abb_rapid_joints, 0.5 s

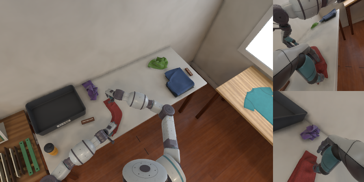R joints 114 40 -69 89 53 -74 44, 928 -174 74, 4 0 -100, 100 6 4, 50, tips 21 23 153, 29 94 155, 6 93 154. L joints 117 44 -84 124 63 -55 31, 643 -37 31, 7 -8 -99, -57 82 -10, 52, tips 21 -22 153, 30 -94 154, 6 -94 154. Torso joints 271. Base. Camera 142 183 1546, 41 -36 -84, -55 -83 8
T_ROB_R: MoveAbsJ [113.7,39.9,-69.0,89.5,52.8,-73.8,44.4], vmax, fine, tool0;
T_ROB_R: g_MoveTo 49.8;
T_ROB_R: Set_thumb [21.5,23.2,153.3];
T_ROB_R: Set_index [29.4,93.5,154.9];
T_ROB_R: Set_middle [5.6,93.2,154.5];
T_ROB_L: MoveAbsJ [116.9,43.5,-84.1,124.0,62.8,-55.1,30.7], vmax, fine, tool0;
T_ROB_L: g_MoveTo 51.5;
T_ROB_L: Set_thumb [21.2,-22.0,153.4];
T_ROB_L: Set_index [29.7,-94.0,154.3];
T_ROB_L: Set_middle [5.6,-93.9,154.4];
Set_torso [271.0];
Set_base [0.0,0.0,0.0];

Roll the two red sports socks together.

T_ROB_R: MoveAbsJ [114.7,49.1,-65.4,90.6,65.4,-71.1,26.3], vmax, fine, tool0;
T_ROB_R: g_MoveTo 50.0;
T_ROB_R: Set_thumb [21.7,23.0,153.1];
T_ROB_R: Set_index [29.4,92.9,154.9];
T_ROB_R: Set_middle [5.7,93.1,154.4];
T_ROB_L: MoveAbsJ [116.7,43.6,-84.1,124.0,62.8,-55.0,30.7], vmax, fine, tool0;
T_ROB_L: g_MoveTo 51.6;
T_ROB_L: Set_thumb [21.4,-21.7,153.4];
T_ROB_L: Set_index [29.6,-93.3,154.3];
T_ROB_L: Set_middle [5.7,-93.3,154.4];
Set_torso [271.8];
